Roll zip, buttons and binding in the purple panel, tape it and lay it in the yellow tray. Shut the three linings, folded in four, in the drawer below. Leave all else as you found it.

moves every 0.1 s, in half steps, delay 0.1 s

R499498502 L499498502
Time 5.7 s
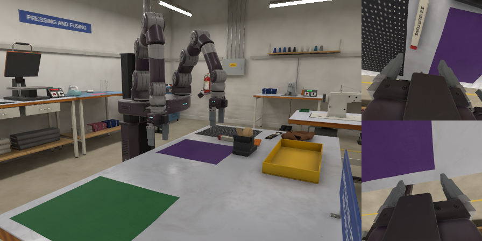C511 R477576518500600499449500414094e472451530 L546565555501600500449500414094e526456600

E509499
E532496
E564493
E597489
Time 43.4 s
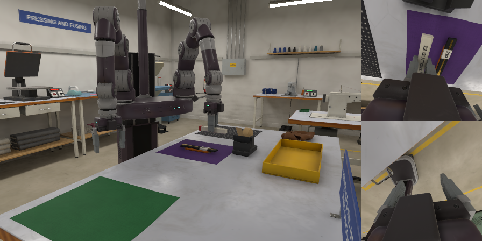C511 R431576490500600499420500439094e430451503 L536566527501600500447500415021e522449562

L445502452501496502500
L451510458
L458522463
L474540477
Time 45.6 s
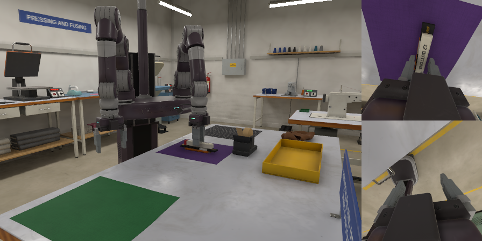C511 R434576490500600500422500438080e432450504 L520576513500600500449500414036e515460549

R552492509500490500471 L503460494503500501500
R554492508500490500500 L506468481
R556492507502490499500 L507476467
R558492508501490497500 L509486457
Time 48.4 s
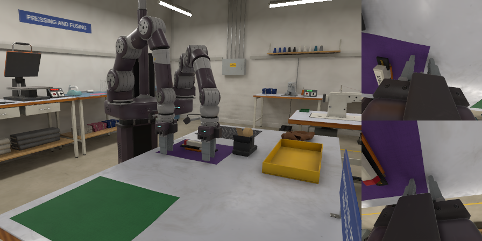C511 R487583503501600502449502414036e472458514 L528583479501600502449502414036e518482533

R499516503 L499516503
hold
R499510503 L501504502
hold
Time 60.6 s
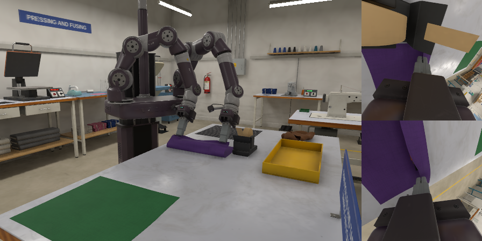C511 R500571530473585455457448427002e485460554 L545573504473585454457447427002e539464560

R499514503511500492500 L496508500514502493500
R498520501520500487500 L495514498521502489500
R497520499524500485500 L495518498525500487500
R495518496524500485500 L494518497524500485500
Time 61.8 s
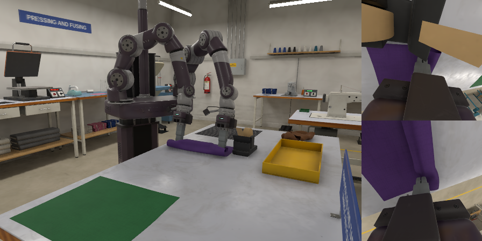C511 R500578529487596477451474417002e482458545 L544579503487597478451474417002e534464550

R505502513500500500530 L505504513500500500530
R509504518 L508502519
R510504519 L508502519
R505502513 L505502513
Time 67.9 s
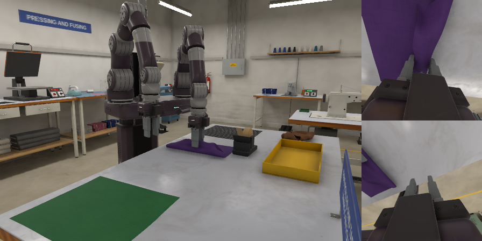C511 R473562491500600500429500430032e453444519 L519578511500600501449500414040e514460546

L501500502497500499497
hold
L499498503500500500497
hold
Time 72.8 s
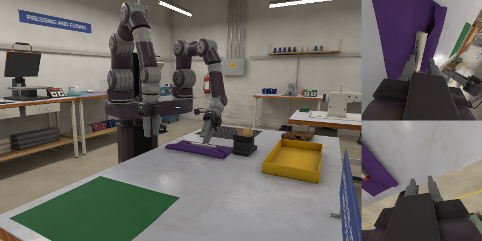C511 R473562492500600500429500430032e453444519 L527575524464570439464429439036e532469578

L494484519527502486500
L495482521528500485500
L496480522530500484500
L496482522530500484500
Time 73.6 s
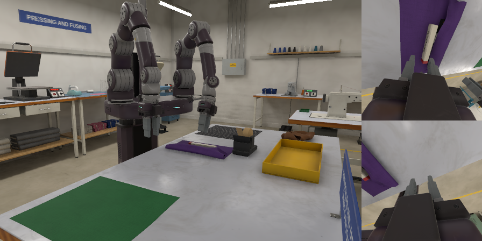C511 R473562491500600500429500430032e453444519 L526568532483595472452468419036e523449574

hold
hold
hold
hold
B499500499
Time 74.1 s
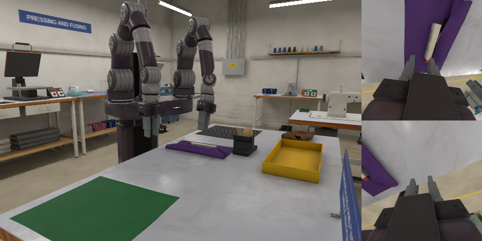C511 R473562491500600500429500430032e453444519 L526567533487597478451474417036e522447571

B493499489
B482498473
B474497461
B474496462
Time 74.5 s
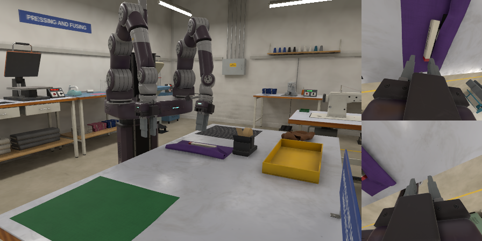C511 R468562493499600500426500433032e448444522 L523567532485597479448474419036e519447571

B482497474
hold
L510504493
hold
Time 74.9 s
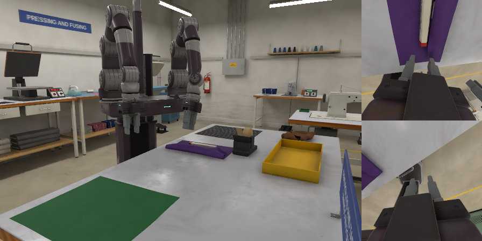C511 R452562500500600499421500439032e437444528 L510566535485597479441474423036e512447572

hold
hold
R495496506499500498500
hold
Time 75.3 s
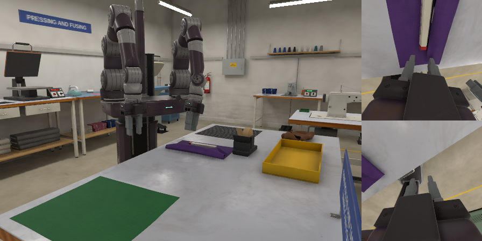C511 R454562499500600500421500439032e437444528 L512567533484597480442474423036e512447572

hold
hold
hold
R516498513498496501500 L516498489500498500496
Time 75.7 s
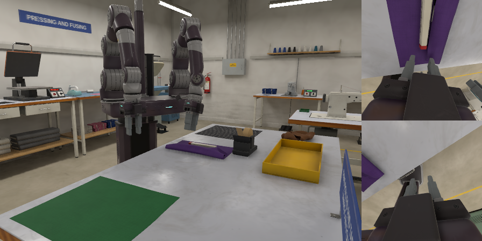C511 R454562499500600500421500439032e437444528 L512567534484597480442474423036e512447572

R533500523495492503500 L535496476
R543502527493490505500 L546496468500496500500
R544502528495490506500 L548498467500494500500
R545500530496490505500 L550496463
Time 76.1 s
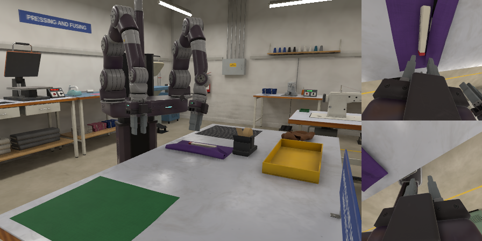C511 R460562502498600497424496435032e441444531 L518566529484597480443474422032e516447569

R546500531495488503500 L550496463499496498500
R549500532493488505500 L550498460499494498500
R552502533493488505500 L549502454499494498500
R552506533495488503500 L546508451499496498500
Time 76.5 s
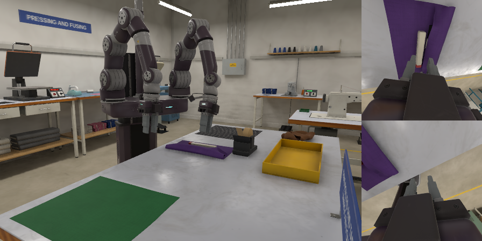C511 R470563509494599492430490429032e448445536 L529566520485597479446474420032e522450564

R552508533495488503500 L539514451497496499500
R550512534495488506500 L533518453497494499500
R547514536495488506500 L529518454499494498500
R544518535495488503500 L524518457
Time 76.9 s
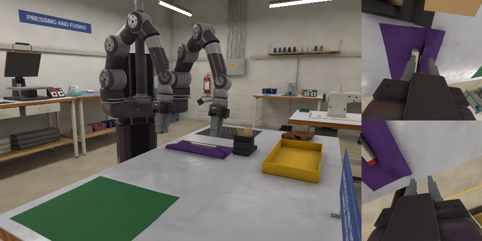C511 R482565516490599486438483424032e457448541 L539569509486597478449474418032e527457558

R542520532495488503500 L522516461499496498500
R539518529495488503500 L513510477
R536518528495490503500
R535518529495490503500
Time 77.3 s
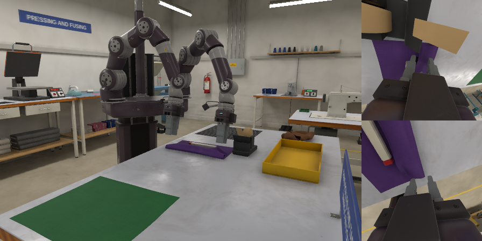C511 R492569523488597481445478419032e465453545 L543573502487597478451475416032e530463553

R533516526497492502500
R520508515498494501500
hold
hold
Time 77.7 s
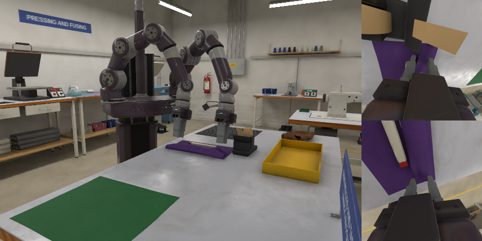C511 R499572528486596478451474417032e471458549 L543573502487597478451474417032e530463553

hold
hold
hold
L496498501
R496498501
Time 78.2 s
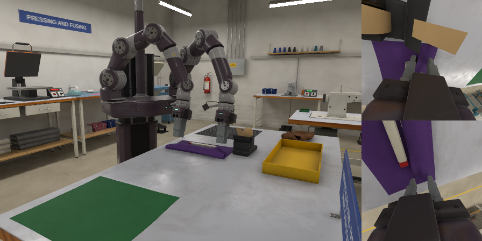C511 R499572528487597478451474417032e471458549 L543573502487597478451474417032e530463553

hold
hold
hold
R498508501498500501500 L498508501497500502500
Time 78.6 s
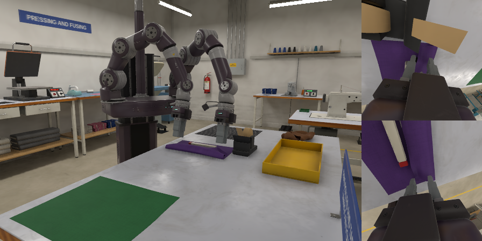C511 R498572528487597478451474417032e471458549 L543573501487597478451474417032e530463553

R499518503495500503500 L498516501495500503500
R499522503494500502500 L500520500495500503500
R499520503494500502500 L500520500496500501500
R499518503 L499520498494500502500
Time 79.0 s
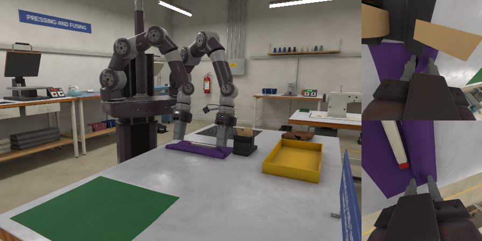C511 R499576528485596475452471418032e473461550 L543577501485596475452471418032e531465553

R497520502495500503500 L497520499495500503500
R499520503495500503500 L498520501495500503500
R499518503496500501500 L498518501494500502500
R498510501497500499500 L498510501
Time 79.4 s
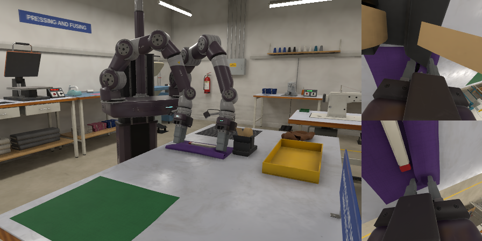C511 R499581528483594471452467419032e476465551 L543582501483594471452467419032e533469552

R497502499498500501491 L497502499500500500492
R496502498 L495500496500500500500
R494502495500500500490 L494502495500500500490
R493502493 L495502496
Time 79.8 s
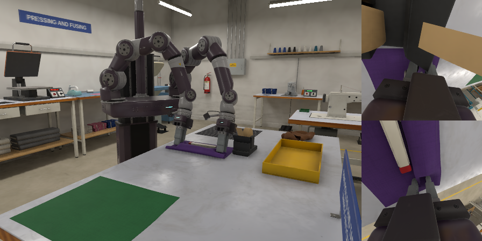C511 R499582528482594470452465419014e478467551 L543583501483594471452466419014e534470552

R494502495500500500493 L495500496500500500493
R495504496500500500493 L496502498499500498493
R497504499499500498495 L497504499499500498495
L498502501500500500500
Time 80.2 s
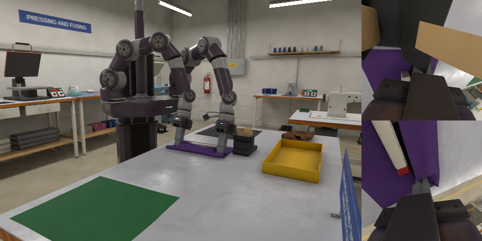C511 R498583527482594470452465419002e477467550 L542584500483594470452466419002e533471551

R497502502 L498498501
R497490499 L498488501
R497478499 L496476501
R497470499 L496470501
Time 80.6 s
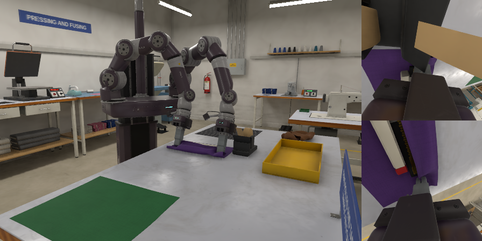C511 R498582527483594470452465419002e477466550 L542583500483594470452466419002e533471551

R497468499 L497468502
R497470499 L498468501
R497472499 L497472499
R498482501 L497482499
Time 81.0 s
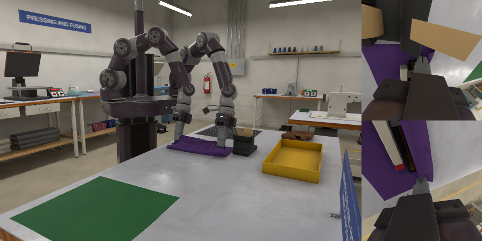C511 R498575526483594470452466419002e474462551 L542576500483594470452466419002e532466553

hold
hold
hold
R487492485513500494500 L489490488509500496500
R478484469525500487500 L481484472516500491500
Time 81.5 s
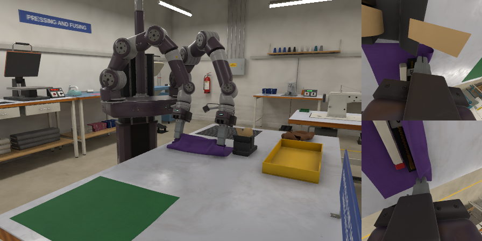C511 R498574526483594470452465419002e473460551 L542575500483594471452466419002e531465554

R473486460532500483500 L473486460518500488500
R472494459531500481500 L472492459516500489500
R473502458531502481500 L474504459513500491500
R476512461531500481500 L476514461512500492500
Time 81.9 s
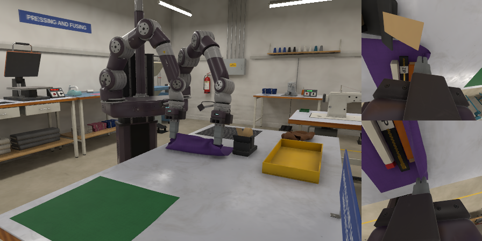C511 R493572518494599491450489414002e465454539 L537572492490598483450480416002e525466548

R481524465529500482500 L477524463511500495500
R480532470527500484500 L480530468507500495500
R484536477526500482500 L484536477503500498500
R490534485525500483500 L488534486
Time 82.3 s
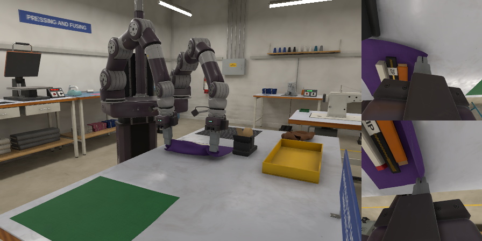C511 R488577510507599513449515415002e459459524 L533578483495599491450489414002e520475540

R497520495515498490500 L493522493
R500506500504498495500
hold
R499498503500500500500
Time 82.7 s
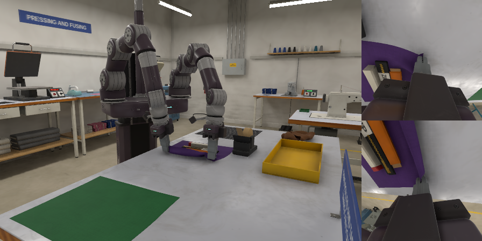C511 R486582507515596525451529418002e457465517 L531583481495599491450490414002e520480538

R499498503
hold
hold
hold
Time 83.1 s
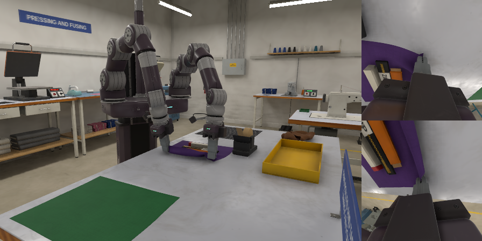C511 R486582507515596525451529418002e457465516 L531583481495599491450490414002e520480538

R501498504
hold
hold
hold
L499498503500500500528
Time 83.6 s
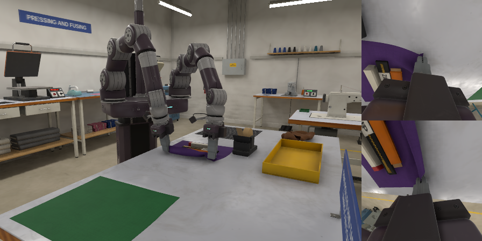C511 R487582508515596525451529417002e457465517 L531583481495599491450489414002e520480538

hold
hold
hold
L498496501
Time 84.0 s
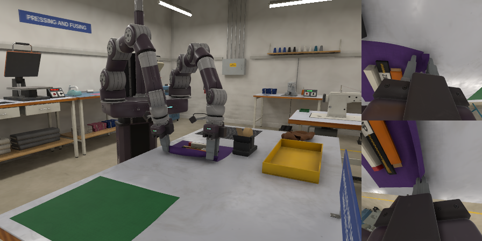C511 R487582508515596525451529418002e457465517 L531583481495599491450490414030e520480538

L499476503502498499500
L501456509503498498509
L508454526503498498500
L515464546505496497500
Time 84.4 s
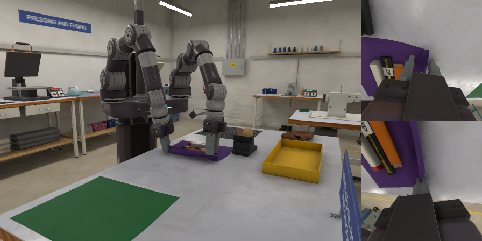C511 R487582508514596525451529418002e457465517 L532577482496600492450491414039e519477539

L522476560505496497500
L526488570506498498500
L526496570508498497500
L525502565508496497500
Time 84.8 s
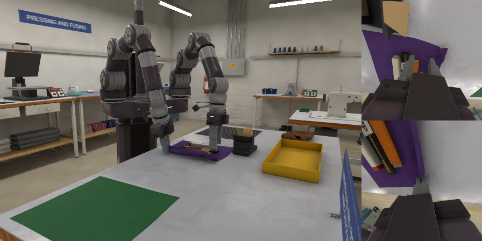C511 R487582508515596525451529418002e457465517 L537573495498600496452495412039e521467545

L520516550505496497500
L511532534505496497500
L504524517
hold
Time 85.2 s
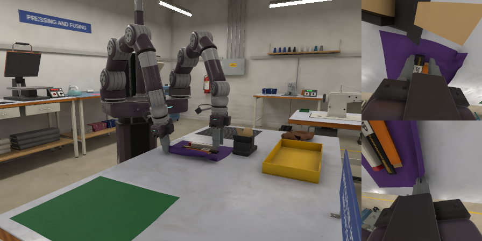C511 R487582508515596525451529418002e457465517 L540577505500600500455499411039e524466548

L499500503
hold
hold
L498498501
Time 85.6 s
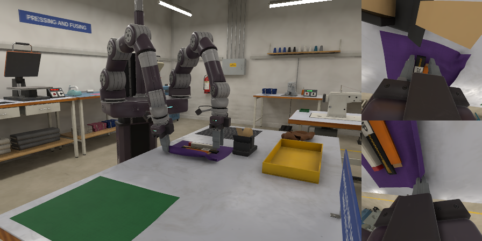C511 R487582508515596525451529417002e457465517 L541578505500600500455500411039e524467547

hold
L498500501
L498508501
L499516503
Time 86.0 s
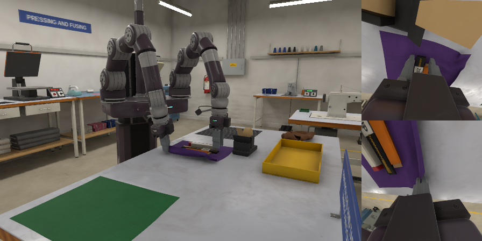C511 R487582508515596525451529418002e457465517 L540578505500600500455500411039e524467547

L501520502
L500520500
L498518501
L499514503
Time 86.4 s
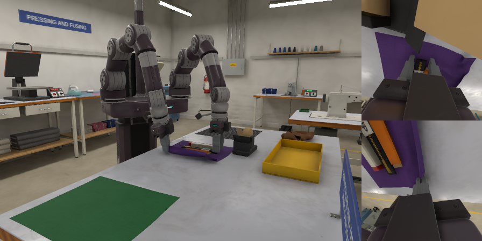C511 R487582508514596525451529418002e457465517 L541583505500600500455500411039e525470546

L499508503
hold
hold
L498498501500500500493
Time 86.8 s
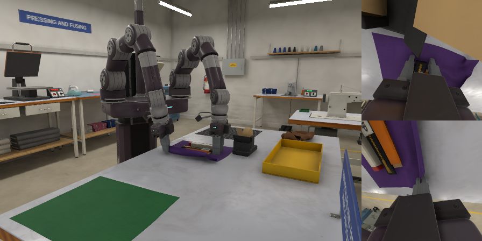C511 R487582508515596525451529418002e457465517 L541585505500600500455500411039e525471545

hold
hold
L500498500500500500493
hold
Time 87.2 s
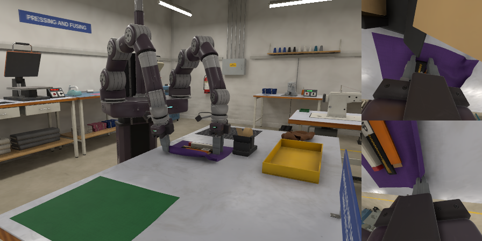C511 R487582508514596525451529418002e457465517 L541585505500600500455500411028e525471545

L499498503500500500493
hold
hold
L498498501500500500504
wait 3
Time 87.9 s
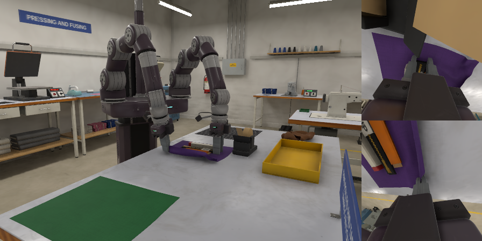C511 R487582508515596525451529418002e457465517 L541585505500600500455500411028e525471545

hold
L498490501
L498482501
L498478501
L497478499
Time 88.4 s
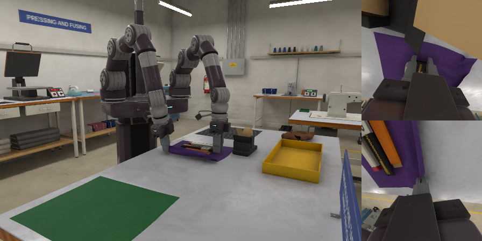C511 R487582508514596525451529418002e457465517 L541582505500600500455500411028e525470545

L494482492
L490486485
L488492482
L488498482
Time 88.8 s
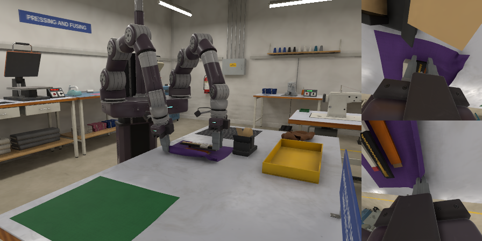C511 R487582508514596525451529418002e457465517 L539579502500600500455500411028e523468546

L488502482
L489504484
L494510492
L498514497
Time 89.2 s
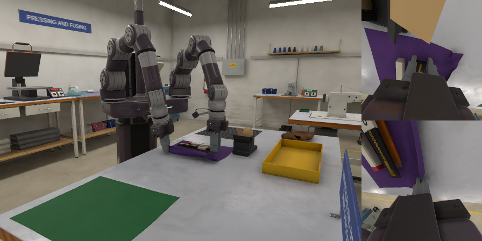C511 R487582508515596525451529418002e457465517 L537580498500600500455500411028e522471544

L498508501
hold
hold
hold
hold
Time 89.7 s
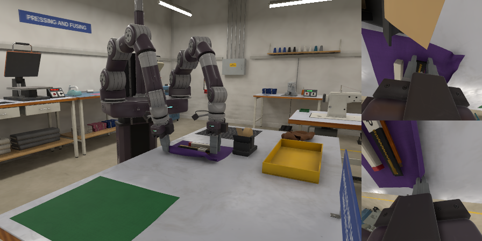C511 R487582508515596525451529418002e457465517 L537582498500600500455500411028e522472543

hold
L498498501500500500512
hold
hold
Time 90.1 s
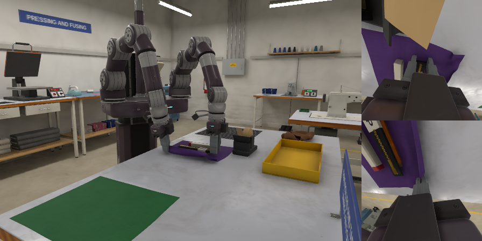C511 R487582508515596525451529418002e457465517 L537582498500600500455500411040e522472543

L499484506
L495460511500500500540
L481454522500500500540
L463466542500500500525
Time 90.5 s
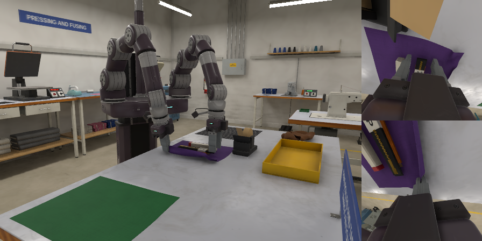C511 R487582508514596525451529418002e457465517 L536578499500600500455500411069e521469545

L451482553
L448494555
L455508551
L464522539
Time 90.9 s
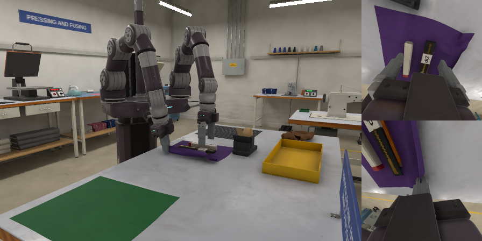C511 R487582508515596525451529418002e457465517 L527573509500600500455500411094e516460550

L478522525
hold
L498500504
hold
